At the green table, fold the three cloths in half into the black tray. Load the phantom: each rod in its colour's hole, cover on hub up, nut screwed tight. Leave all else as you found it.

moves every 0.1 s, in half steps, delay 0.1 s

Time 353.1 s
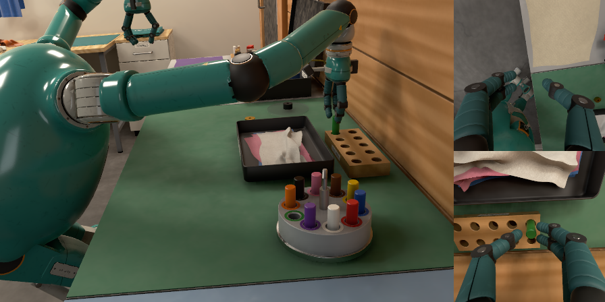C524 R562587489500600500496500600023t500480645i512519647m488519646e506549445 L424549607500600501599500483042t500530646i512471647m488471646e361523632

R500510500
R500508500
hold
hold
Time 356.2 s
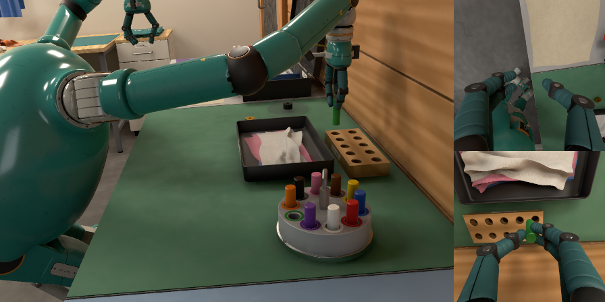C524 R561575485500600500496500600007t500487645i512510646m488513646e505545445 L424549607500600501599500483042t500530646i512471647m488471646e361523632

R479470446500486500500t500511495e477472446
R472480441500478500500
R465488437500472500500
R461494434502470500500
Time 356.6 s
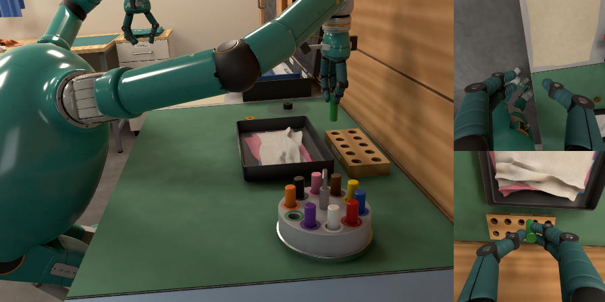C524 R555569471501600500481500598007t500487645i512510646m488513646e499540431 L424549607500600500599500483042t500530646i512471647m488471646e361523632

R461496434502470502500
R463496435502468502500
R463494435502468500500
R461494434500470500500
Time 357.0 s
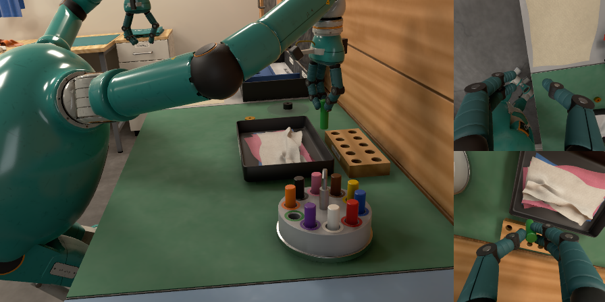C524 R546568456500600501458499591007t500487645i512510646m488513646e490538416 L424549607500600500599500483042t500530646i512471647m488471646e361523632

R461496434500470500500
R461496436502468502500
R461496436502468502500
R463494435500470500500
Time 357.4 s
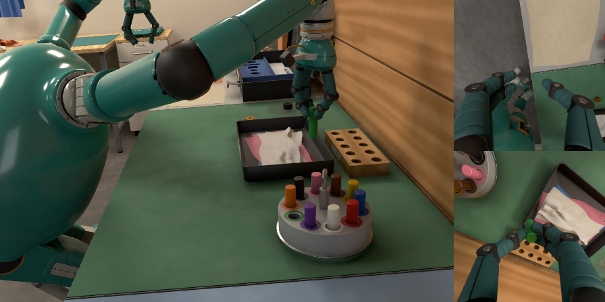C524 R537567442499600502438498578007t500487645i512510646m488513646e478533405 L424549607500600500599500483042t500530646i512471647m488471646e361523632

R463494435500470500500
R463496435502468500500
R461496434502468500500e446494468
R461494434500468500500
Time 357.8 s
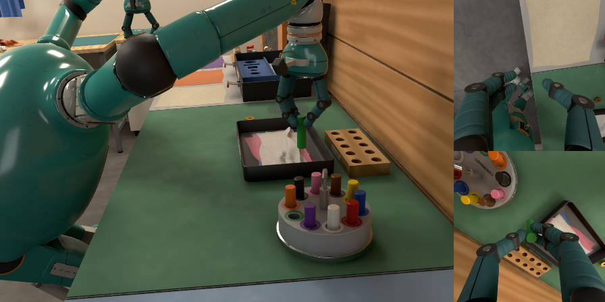C524 R530567429499600502423498563007t500487645i512510646m488513646e468530399 L424549607500600500599500483042t500530646i512471647m488471646e361523632

R463494435500468502500
R463496435500470502500
R463496435500470500500
R470496434500470500500
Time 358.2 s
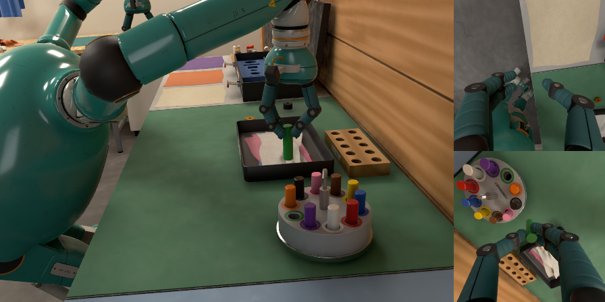C524 R520566413498600502409497541007t500487645i512510646m488513646e454529392 L424549607500600500599500483042t500530646i512471647m488471646e361523632

R482496433500472500500
R496498436500476500500
R505500440500480500500
R511502441500482500500m500489495
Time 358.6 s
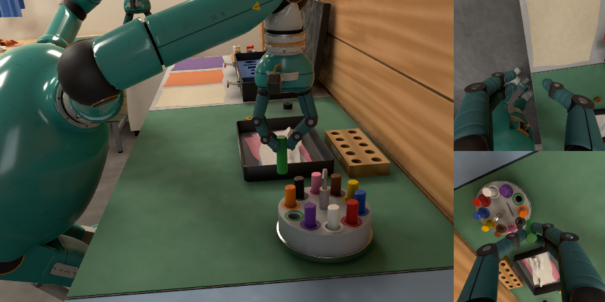C524 R518565399497600502403497523007t500487645i512510646m488513646e450530391 L424549607500600501599500483042t500530646i512471647m488471646e361523632

R515504440498482500500
R514510454498486500500
R508520475
R502528492
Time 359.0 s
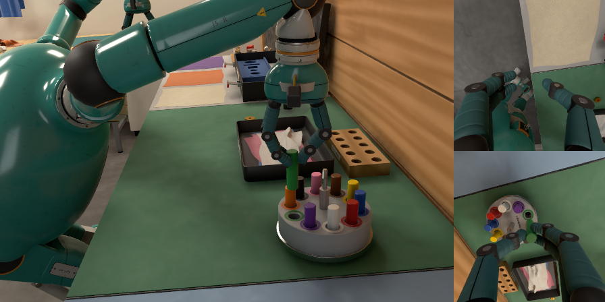C524 R521567389497600502401497514007t500487645i512510646m488513646e452530391 L424549607500600501599500483042t500530646i512471647m488471646e361523632

R500530498
R500528500
R500526500
R500522500
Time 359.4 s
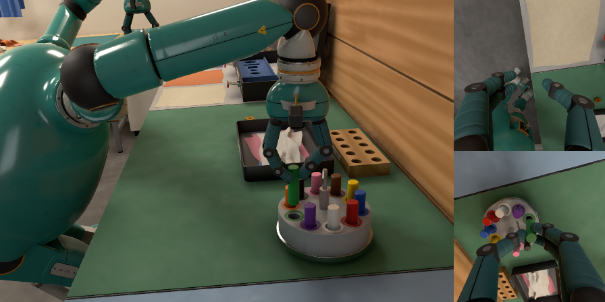C524 R521574388497600501401497514007t500487645i512510646m488513646e450531390 L424549607500600501599500483042t500530646i512471647m488471646e361523632

R500516502
R500510500
hold
hold
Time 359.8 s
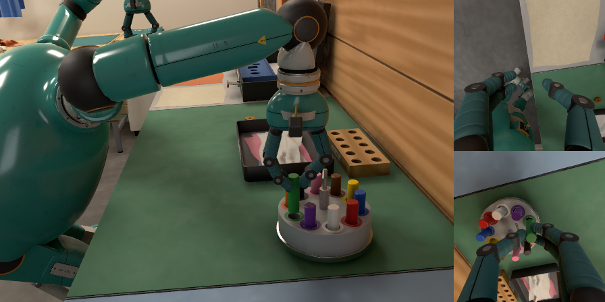C524 R521577389497600501401497514007t500487645i512510646m488513646e450531390 L424549607500600501599500483042t500530646i512471647m488471646e361523632

hold
R500500500
R500504502
R500508502498498500500
R502508500
R502508500
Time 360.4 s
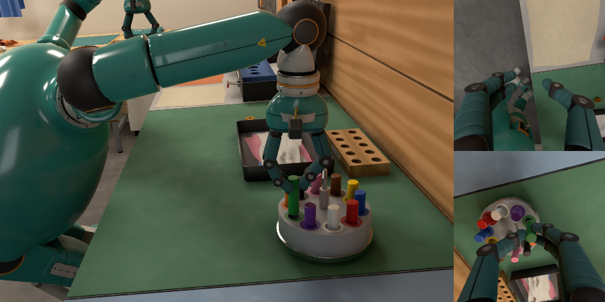C524 R521578389497600501401497513007t500487645i512510646m488513646e449532390 L424549607500600501599500483042t500530646i512471647m488471646e361523632

R502508502498500498500
R500506502
R500506500
R500506500
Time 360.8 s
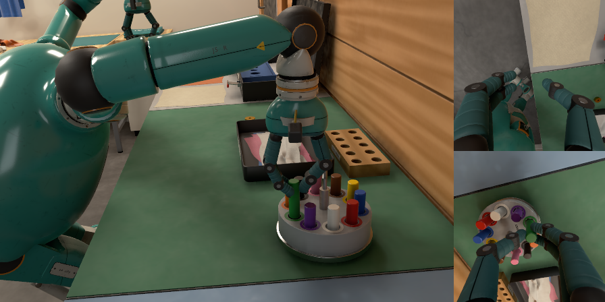C524 R521580389498600500401498513007t500487645i512510646m488513646e449532389 L424549607500600501599500483042t500530646i512471647m488471646e361523632

R500506500
R500508500e500506498
R500508500e500506498
R500506500e502506498
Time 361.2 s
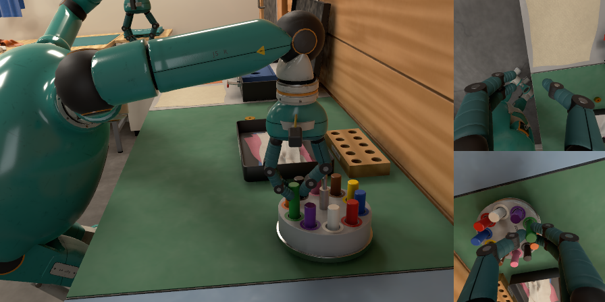C524 R521581389498600500401498513007t500487645i512510646m488513646e449533389 L424549607500600501599500483042t500530646i512471647m488471646e361523632

R500506500
R500506500
R500506500
R500506500
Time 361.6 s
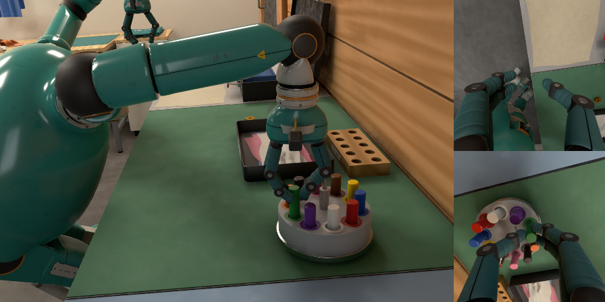C524 R521583389498600500401498513007t500487645i512510646m488513646e449533389 L424549607500600501599500483042t500530646i512471647m488471646e361523632

R500506500
R500508500
R500508500
R500506500
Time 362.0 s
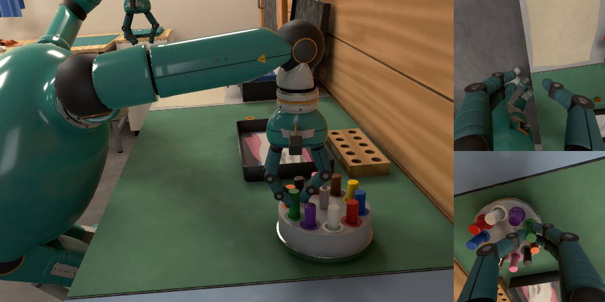C524 R521584389498600500401498513007t500487645i512510646m488513646e448533389 L424549607500600501599500483042t500530646i512471647m488471646e361523632

R500506500
R500506500
R500506500
R500506500
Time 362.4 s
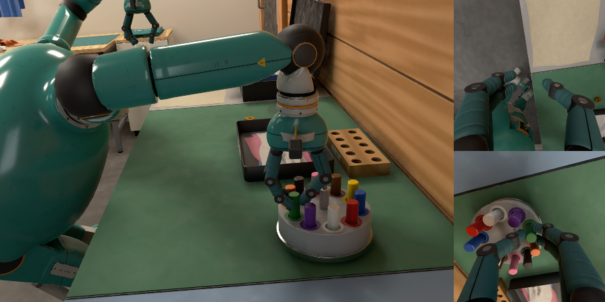C524 R521586389498600500401498513007t500487645i512510646m488513646e448534389 L424549607500600501599500483042t500530646i512471647m488471646e361523632

R500506500
R500506500
R500508500
R500508500
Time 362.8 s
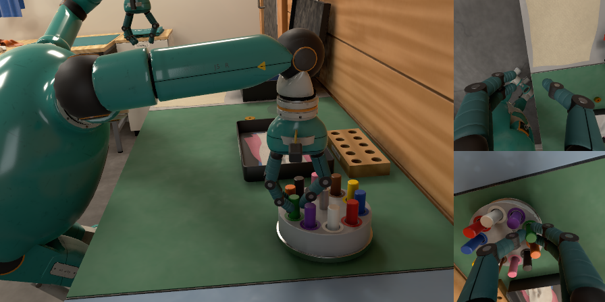C524 R521587389498600500401498513007t500487644i512509646m488513646e448534389 L424549607500600501599500483042t500530646i512471647m488471646e361523632

R500500500
hold
hold
hold
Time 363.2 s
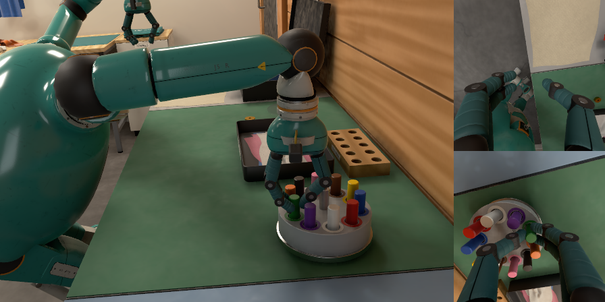C524 R521587389498600500401498513007t500487644i512509646m488513646e448534389 L424549607500600501599500483042t500530646i512471647m488471646e361523632

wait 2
Rt500508497i500495498m500492497
Rt500503499i500498499m500497499
Rt500499500i500501500m500501500
Rt500498500i500502500m500502500
Rt500497500i500503500m500503500
Rt500496500i500504500m500504500
Ri500504500
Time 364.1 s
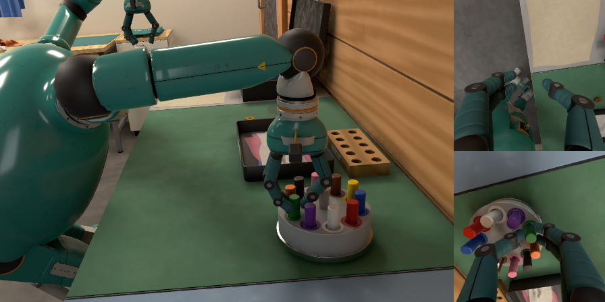C524 R521587389498600500401498513014t500484645i512512646m488516646e448534389 L424549607500600501599500483042t500530646i512471647m488471646e361523632

Rt500498500i500504500m500501500
Rt500499500i500505500
Rt500499500m500501500
Rt500498501i500503501
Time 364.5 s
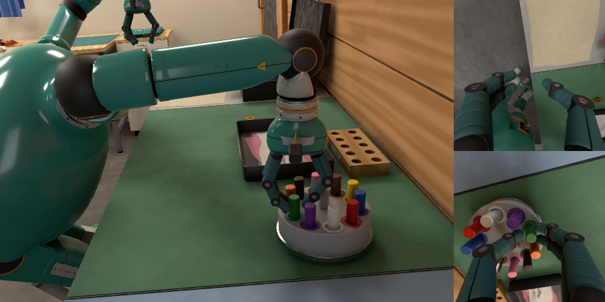C524 R521587389498600500401498513019t500482645i512517646m488518646e448534389 L424549607500600501599500483042t500530646i512471647m488471646e361523632

hold
hold
R500494500
R500488500
R500482500
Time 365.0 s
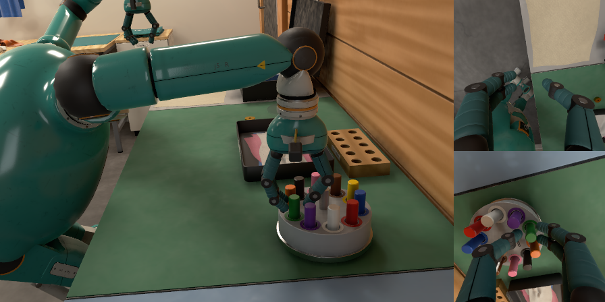C524 R521585389498600500401498513022t500480646i512519647m488519646e448534389 L424549607500600501599500483042t500530646i512471647m488471646e361523632

R500476500
R500470500
R500462502
R500454502
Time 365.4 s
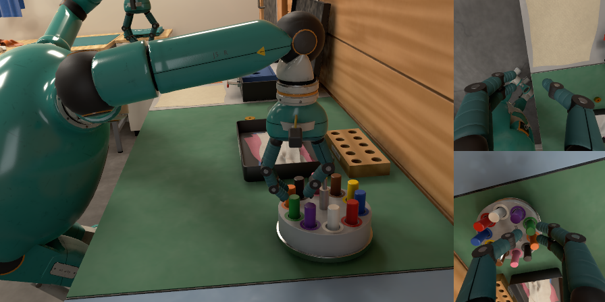C524 R521579389498600500401498513022t500480646i512519647m488519646e449532389 L424549607500600501599500483042t500530646i512471647m488471646e361523632

R501450506500502502500
R503462533500506502500
R506478565500510500500
R509494588500514500500
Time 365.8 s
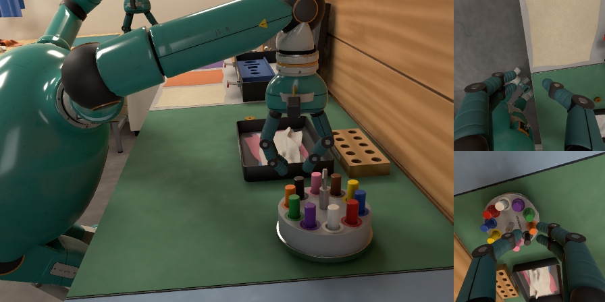C524 R522570396498600500402498517022t500480646i512519647m488519646e452530391 L424549607500600501599500483042t500530646i512471647m488471646e361523632

R509504598500516500500t500496500i500504500m500504501
R509506600500516500500t500488500i500512500m500512501
R511506601502514500500
R511508599502514500500m500509500
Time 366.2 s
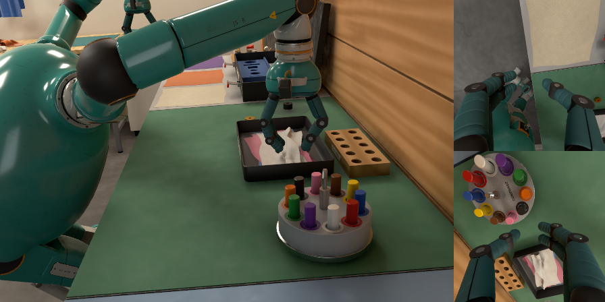C524 R524571418498600500404498529039t500471646i512527647m488527647e458530394 L424549607500600501599500483042t500530646i512471647m488471646e361523632

R509508598500516500500
R509508600500516500500
R511506601502516498500
R511506601502516498500
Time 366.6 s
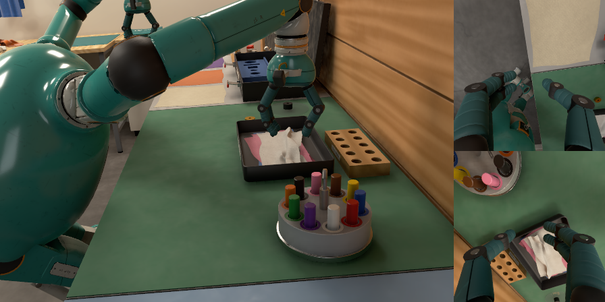C524 R527573441499600500408499540046t500468646i512531647m488531647e469531399 L424549607500600501599500483042t500530646i512471647m488471646e361523632

R509508598500516500500
R509508598500516500500
R509506600502516500500
R511506601502516500500
